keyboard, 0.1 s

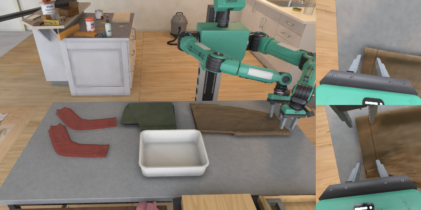R 672 790 1100, -7 94 -35, -100 -8 -2, 46. L 675 773 978, -5 100 0, -100 -5 -3, 46. Base. Camera 815, 0 55 83, 100 -1 0

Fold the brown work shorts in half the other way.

R> w3 L> f2 w2
